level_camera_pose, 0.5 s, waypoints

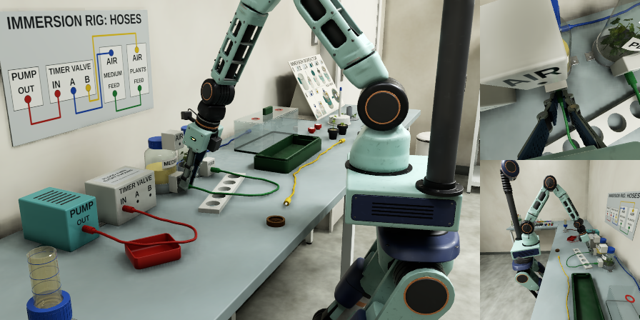R -154 458 1314, -34 92 19, 48 -1 88, 13. Base. Camera 495, 0 29 96, 100 1 0
R461614578466592519548499588013 B500500500

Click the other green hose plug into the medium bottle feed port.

R462614578466592519548499588026
